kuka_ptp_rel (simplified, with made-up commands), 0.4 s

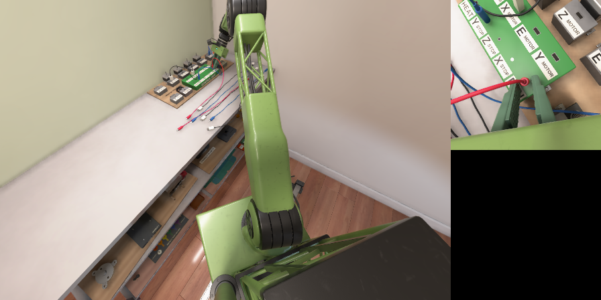R joints 13 58 60 27 78 -128, 1039 -110 44, -13 49 -86, 96 27 0, 21. Torso joints 542. Base. Head -20 55. Camera 8 171 632, 53 -19 -82, -34 -94 0

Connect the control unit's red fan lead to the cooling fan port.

PTP_REL {A1 0.47, A2 -1.27, A3 -1.01, A4 -0.68, A5 0.54, A6 2.66}
